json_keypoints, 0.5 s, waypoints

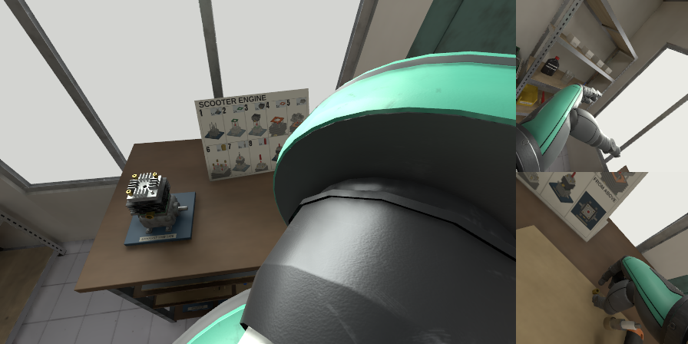R 90 -700 34, 1 -1 -100, 83 -56 2, 11, tips 15 28 124, 16 65 126, 6 43 74, -10 41 66, -22 39 59. L 402 387 520, 63 -77 -9, -78 -61 -14, 96, tips 15 12 123, 21 -106 124, 4 -106 125, -13 -107 122, -28 -104 102. Base. Head -54 48. Camera 47 -64 644, 39 -55 -74, -81 -58 0
{"right": {"points": [89.4, -698.1, 154.3, 77.6, -691.3, 34.1, 103.2, -708.6, 34.6], "thumb": [14.9, 28.2, 124.4], "index": [15.6, 64.7, 125.8], "middle": [6.1, 43.5, 74.1], "ring": [-9.8, 40.6, 65.7], "little": [-21.7, 38.8, 59.4]}, "left": {"points": [326.3, 480.0, 530.9, 356.6, 351.7, 511.2, 446.7, 422.9, 527.9], "thumb": [15.0, 12.0, 123.1], "index": [21.1, -105.6, 124.2], "middle": [4.0, -106.2, 125.3], "ring": [-12.6, -106.9, 121.5], "little": [-28.1, -104.4, 102.2]}, "base": [0.0, 0.0, 0.000], "head": [-0.948, 0.830]}

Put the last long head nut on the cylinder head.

{"right": {"points": [89.4, -698.0, 143.3, 77.3, -691.3, 23.0, 103.5, -708.6, 23.5], "thumb": [15.1, 27.5, 124.5], "index": [15.5, 65.0, 125.8], "middle": [6.5, 43.5, 74.6], "ring": [-9.8, 40.7, 65.8], "little": [-21.5, 38.8, 59.4]}, "left": {"points": [326.5, 479.6, 531.2, 357.1, 351.4, 511.4, 447.0, 422.8, 528.0]}, "base": [-0.5, -0.2, 0.000]}
